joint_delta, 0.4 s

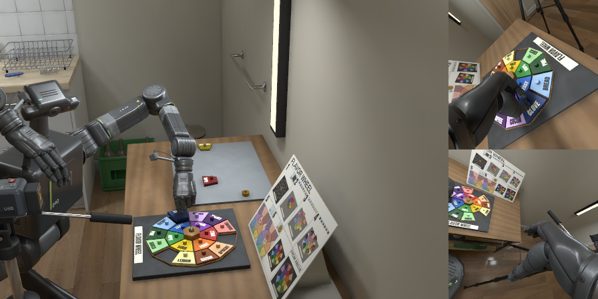R joints 165 64 -81 114 119 -115 58, 266 -274 394, -1 1 -100, 100 0 -1, 96, tips 15 -12 123, 21 106 124, 4 106 125, -13 107 122, -28 104 102. L joints 129 51 -124 112 119 -43 -25, 454 149 58, -4 5 -100, -34 94 6, 2, tips 15 -34 125, 16 -57 126, 6 -45 63, -11 -43 56, -22 -42 51. Torso joints 185. Base. Camera 1021 -1233 997, -25 87 -43, 96 28 -1

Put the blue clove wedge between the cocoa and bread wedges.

Rt500500500 L476502502500488525490498t500497499i500503499m500500500r500500500l500500500 B500500500
